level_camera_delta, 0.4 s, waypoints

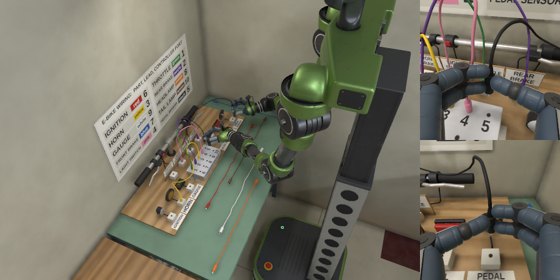R 31 1272 1485, -88 19 43, 43 -8 90, 3, tips 0 -9 127, 12 10 131, -12 12 132. L -121 1261 1255, -96 20 20, 22 8 97, 2, tips 0 9 127, 12 -9 131, -12 -11 132. Base. Camera 1390, -5 72 70, 100 7 0

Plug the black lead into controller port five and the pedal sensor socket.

R500532499500500500497t500509495i500490495m500489494 L500532500500500501498t500490494i500510494m500511493 B500500500
